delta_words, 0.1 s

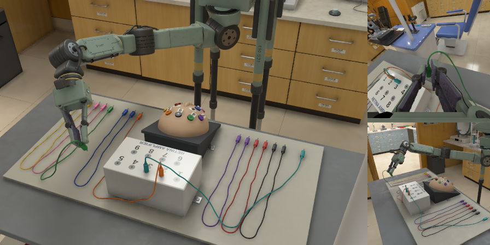R -274 663 782, 24 51 -82, -96 26 -12, 11. Base. Camera 896, -1 62 79, 100 2 0

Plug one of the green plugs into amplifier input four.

R right 37 up 5 near 19 tipnear 9 ccw 5 tipleft 3 close 11
